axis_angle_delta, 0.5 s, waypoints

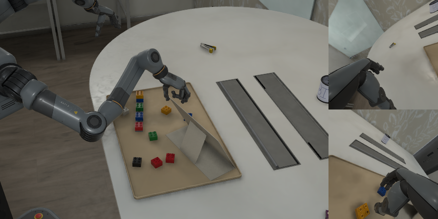R 590 -503 1150, -1 0 -100, 60 -80 -1, 47, tips 17 15 123, 26 78 125, 6 78 124, -13 40 67. L 601 -83 1312, 0 0 -100, -100 0 0, 96, tips 17 13 122, 29 -106 123, 6 -107 125, -18 -107 121. Camera -498 -1458 2225, 57 54 -62, 68 -73 0

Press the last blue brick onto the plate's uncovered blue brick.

right position: 1.3 -6.2 -1.7; rotation: -0.02 -0.01 -1.00 3.8; thumb: 0.0 0.0 0.0; index: 0.0 0.0 0.0; middle: 0.0 0.0 0.0; ring: 0.0 0.0 -0.1
left position: 0.0 0.0 0.0; rotation: 0.13 0.06 -0.99 0.4
